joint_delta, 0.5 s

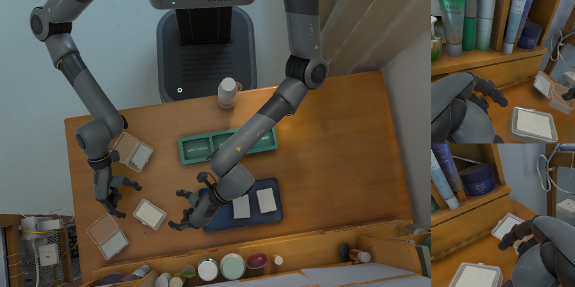R joints 6 47 -23 110 20 -45 98, 621 -241 80, 39 63 -67, 79 -60 -10, 47, tips 17 3 123, 27 89 125, 6 44 75, -13 40 67. L joints 45 19 -45 78 56 -45 50, 653 -102 83, -21 -69 -70, -97 21 8, 46, tips 17 -4 124, 27 -89 125, 6 -44 75, -13 -40 67. Torso joints 595. Base. Camera 688 4 1449, -16 1 -99, 5 100 0

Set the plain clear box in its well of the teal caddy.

R525443483478414449544499t500500500m500500500r500500500 L484528514517531494469501t499500500i500501500m500500499r500500500
